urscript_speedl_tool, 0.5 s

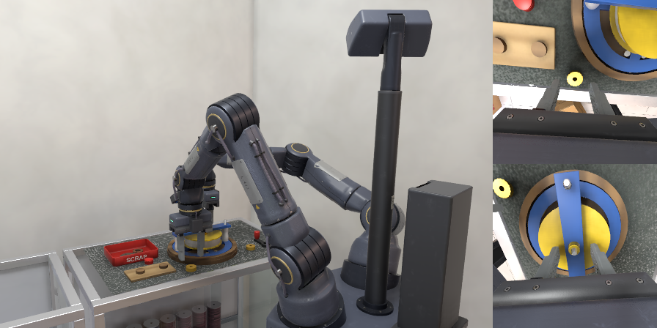R -127 433 1282, 0 100 0, -53 0 85, 50. L -151 463 1124, 0 100 0, 84 0 54, 48. Base. Camera 516, 0 18 98, 100 -1 0

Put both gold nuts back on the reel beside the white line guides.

speedl(in_tool([-0.065, -0.035, -0.052, 0.00, -0.01, 0.78]), a=5) # right
rq_move(139) # right
speedl(in_tool([0.000, 0.000, 0.000, 0.00, 0.00, 0.00]), a=5) # left
rq_move(144) # left
set_base([0.000, 0.000, 0.000])
